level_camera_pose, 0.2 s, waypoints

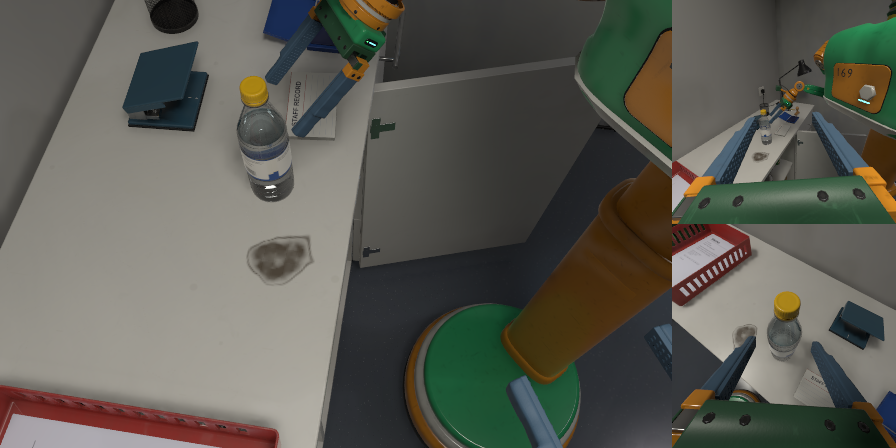R -65 568 470, -63 72 -29, -40 2 91, 80. L 147 346 83, -32 7 95, 95 -6 32, 80. Camera 1113, -1 89 47, 100 1 0
R484642367437572471460502591080 L537587271468507595595494532080

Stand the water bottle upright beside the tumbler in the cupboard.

R479647366437572471460502591080
